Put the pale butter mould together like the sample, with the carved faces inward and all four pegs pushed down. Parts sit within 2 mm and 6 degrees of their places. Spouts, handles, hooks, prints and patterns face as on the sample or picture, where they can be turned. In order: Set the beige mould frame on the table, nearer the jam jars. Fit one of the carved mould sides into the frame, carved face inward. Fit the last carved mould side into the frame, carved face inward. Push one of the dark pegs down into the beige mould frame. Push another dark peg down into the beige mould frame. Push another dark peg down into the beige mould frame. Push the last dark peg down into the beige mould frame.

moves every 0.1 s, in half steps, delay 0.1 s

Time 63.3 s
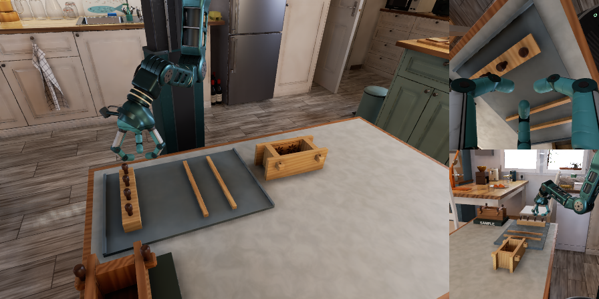C535 R442609393497599488569511571034t500474637i522513636m478512637e474571476

R442536501520512494500
R473546500508506498500
R494542501503502501500
R501526502
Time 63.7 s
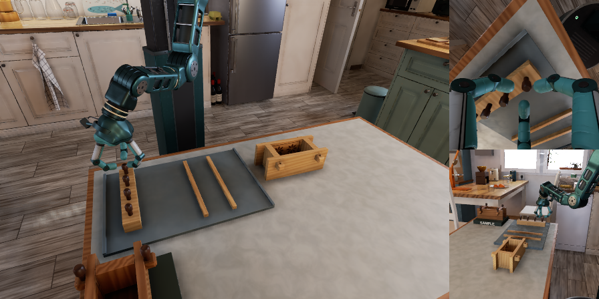C535 R432617393500600500575500566034t500474637i522513636m478512637e468567466

R501512502
hold
hold
hold
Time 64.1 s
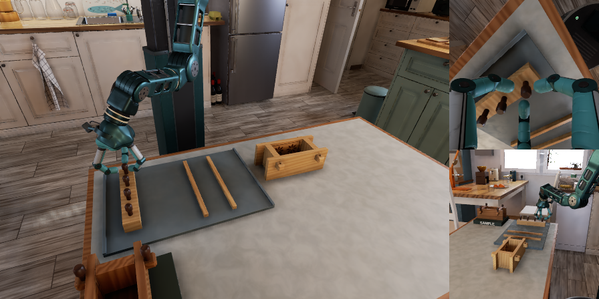C535 R432619393500600501575500566034t500474637i522513636m478512637e468567466

R501500502
R503502505498502501500
hold
hold
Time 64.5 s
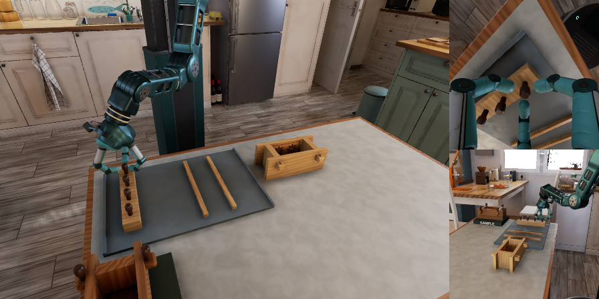C535 R432620394500600500575500566034t500474637i522513636m478512637e468568467

hold
Rt500506500i496497500m504497500
hold
Rt500506500m505497500
Rt500504500i496497500m505497500
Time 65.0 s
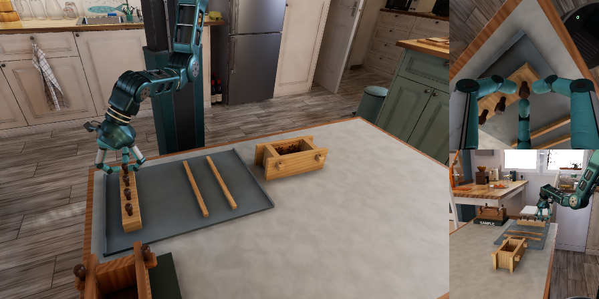C535 R432620394500600500575501566026t500479637i519511637m482511637e468568468

Rt500503500i496497500m505497500
Rt500503500i496497500m505497500
Rt500504500i495497500m505497500
Rt500504500i496497500m505497500
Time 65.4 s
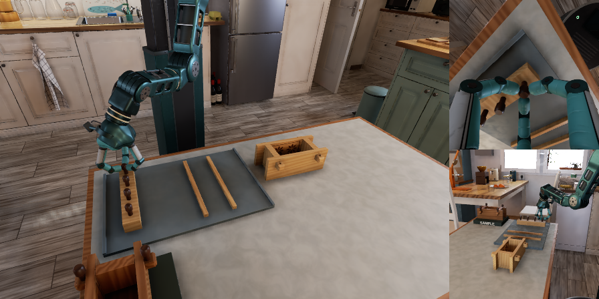C535 R432620394500600500575501566016t500483637i514508637m487508637e468568468

Rt500500499i499499499m501499499
Rt500506495i490494492m510494492
Rt500513489i482490483m518490482
Rt500517486i477487478m523487477
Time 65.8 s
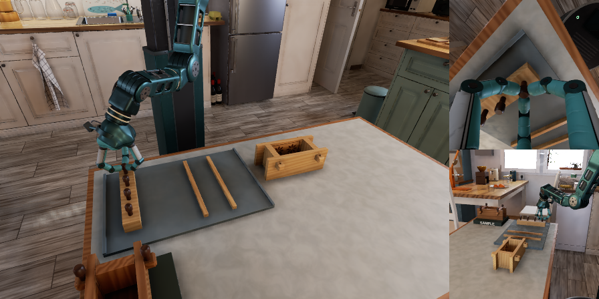C535 R432620394500600500575501566012t500485636i513507636m489507636e468568467

R500496500t500516488
R500488500
R500472500
R500454500
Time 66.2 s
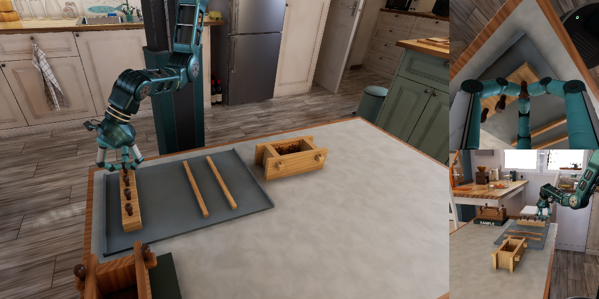C535 R432618394500600500575500566012t500485635i513507636m489507636e468568467

R515442499495496503500
R541442497483488506500
R573452498473480509500
R598462502467474510500
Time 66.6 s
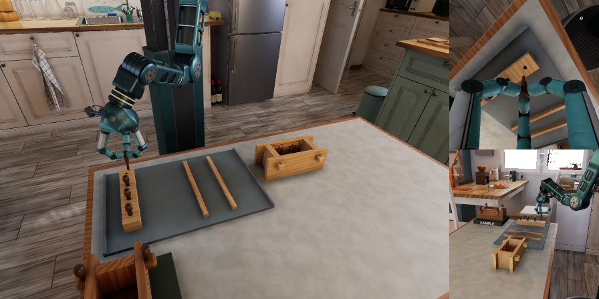C535 R437607393497600492572508569012t500485635i513507636m489507636e470569469

R611472502465470511500
R613478501466466508500
R613480501471464506500
R611482502477466503500
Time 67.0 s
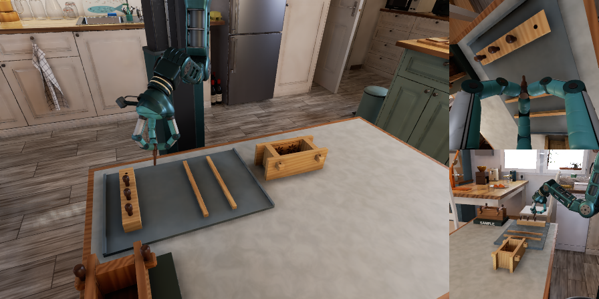C535 R459601393494594467554531579012t500485635i513507636m489507636e478574485

R614484502483466502500
R612486503489464501500
R615486504494464501500
R613488505498466501500
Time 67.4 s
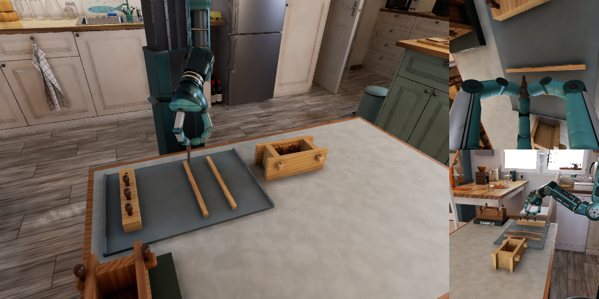C535 R483597393502590457532540586012t500485635i513507636m489507636e480574495

R614490507504466503500
R614490507508466503500
R614492507513466504500
R613494510517466507500
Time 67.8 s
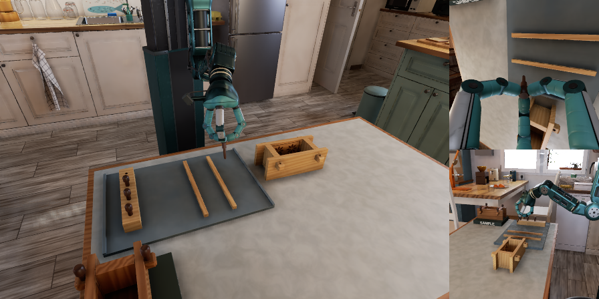C535 R506595395509592461510538592012t500485635i513507636m489507636e482574492

R613496510523466510500
R614498511529468512500
R609500511531470513500
R600504511532472515500
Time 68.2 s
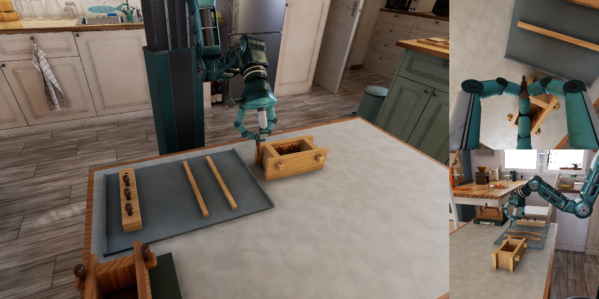C535 R530595398508597479486522597012t500485635i513507636m489507636e490572480

R582510510528476515500
R561522509522482511500
R535528507514490506500
R513526504506496504500
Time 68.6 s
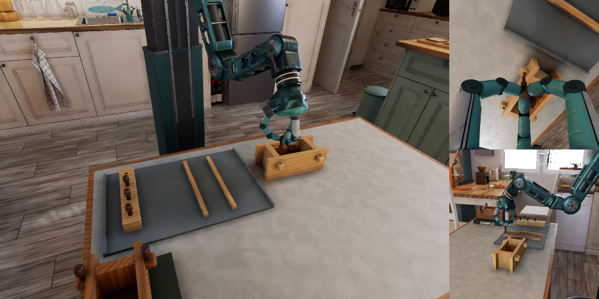C535 R545598400500600498470502595012t500485635i513507636m489507636e502566468

R502516499
R498510501
hold
R500500500
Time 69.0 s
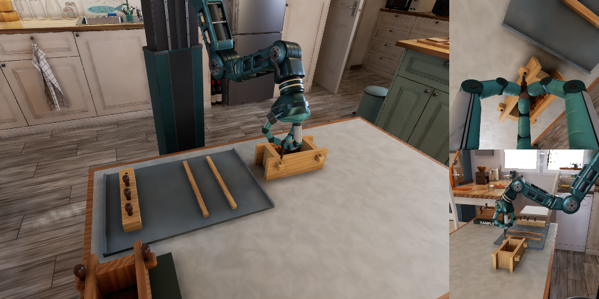C535 R546601401499600500469500595012t500485635i513507636m489507636e503565467

hold
R500504500
R500512504503500501500
R499518507
R500520504
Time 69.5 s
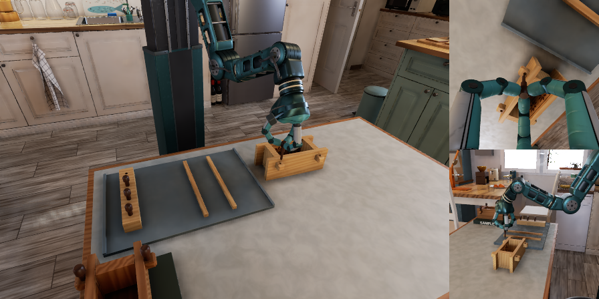C535 R546602401499600500469500595012t500485635i513507636m489507636e503565468

R501520502
R502518499
R501518497503500501500
R500522496505500502500
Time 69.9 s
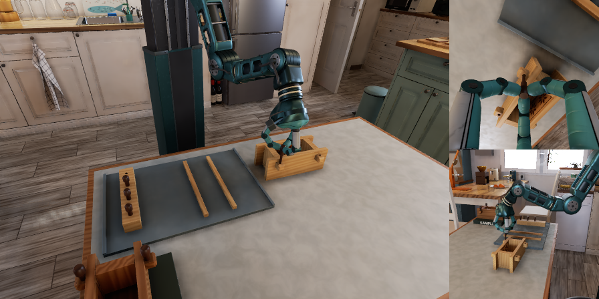C535 R546606401499600501469499595012t500485635i513507636m489507636e502566468

R500524496508500503500
R500528496
R500534500505500502500t500515490i477487478
R501536502
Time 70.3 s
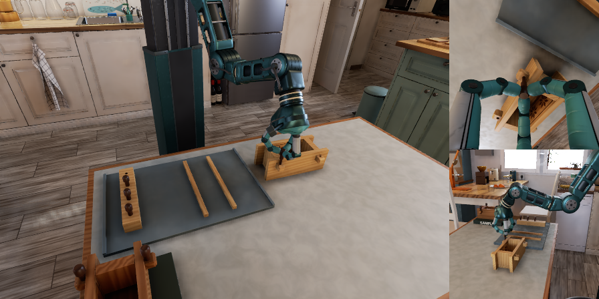C535 R546609400498600504469495595012t500485635i513507636m489507636e504565466

R499534503501500502500
R496532506498500501500
R496530506497500499500
R496528506497500499500
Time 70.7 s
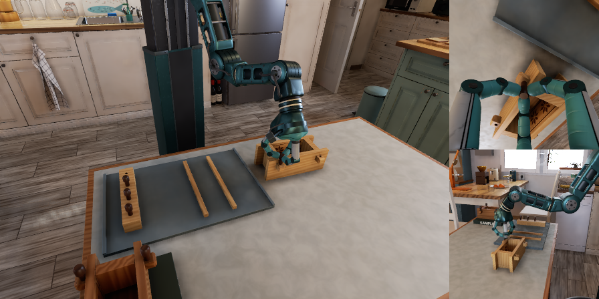C535 R546613401498600504469495595012t500485635i513507635m489507636e503565467

R496526506497500499500
Rt500516488i478487480m522487479
R498518505
R498506505501500502500
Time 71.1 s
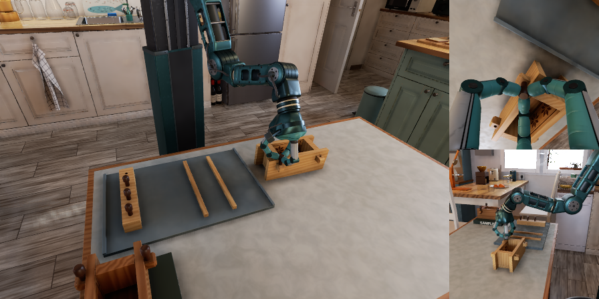C535 R546614401499600501469499595012t500485635i513507635m489507635e502566469

R497500504
R499496503
R500496500497500499500
R500502500
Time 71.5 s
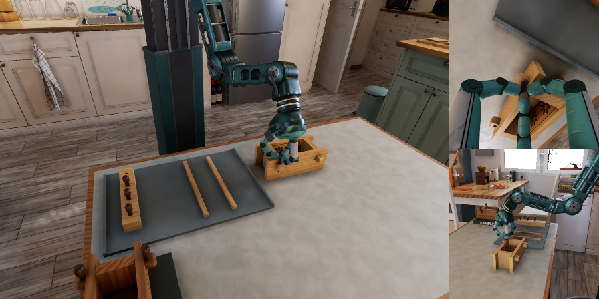C535 R546614402499600501469498595012t500485635i513507636m489507636e502567469

R498504501
hold
hold
R500500500t500513491i482490485m518490485
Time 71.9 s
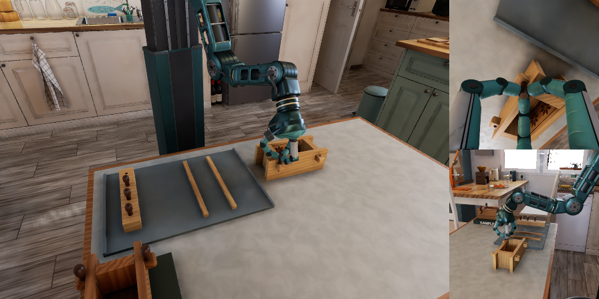C535 R546614401499600500469500595012t500485635i513507636m489507636e501567470

R502494499t500504498i493496496m507496496
R501488497t500499500i500500501m500500501
R499478498500500500500t500498500i501501500m499501500
R495464498499500498500t500498499i502501499m498501499
R485454497495502496500t500498499i502501499m498501499
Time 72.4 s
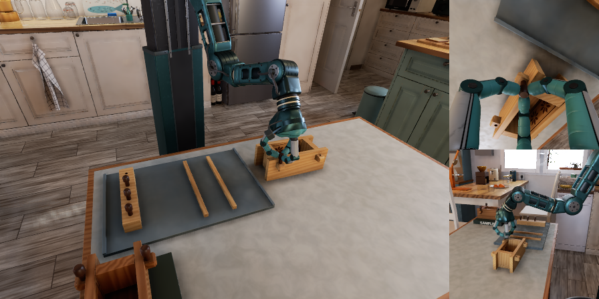C535 R546612401499600500469500595014t500484636i513508637m488507637e502567470

R459458490485508492500t500492500i507504500m492505500
R432468481475514486500t500492501i508504500m491505500
R409480480469518484500
R396488477467520483500i504502501
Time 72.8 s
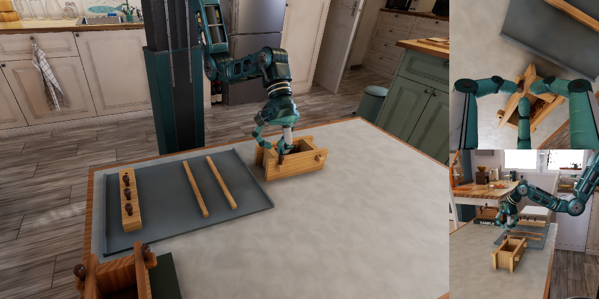C535 R538603399505599490474511596026t500477636i518511636m482510636e496569473

R392496477469522487500
R389500476470522490500
R392504477477524494500
R392504479482524496500
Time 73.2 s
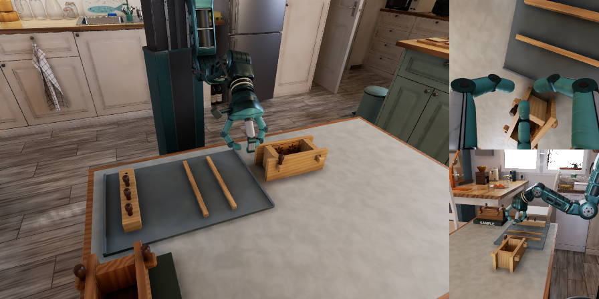C535 R517601393512594467490534594034t500475636i522513637m478512636e484574487

R392506479487526497500
R391508480491526500500
R391508480498526501500
R391508480503526501500
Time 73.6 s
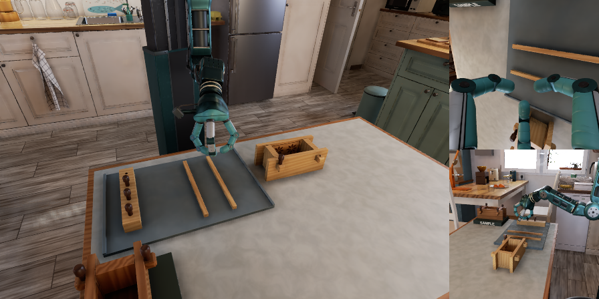C535 R494602388507590456508543590034t500475636i522513637m478513636e481574492

R391510480510528502500
R391512480514528502500
R392512481521526501500
R392514481526524498500
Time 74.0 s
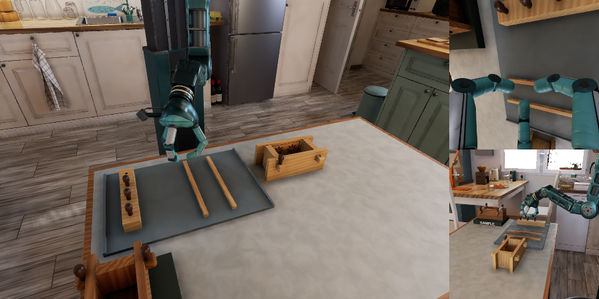C535 R471605384499592461525538589034t500475636i522513637m478513636e479574487

R391516484534524496500
R391520484538522494500
R403524487538520494500
R418530490533516494500
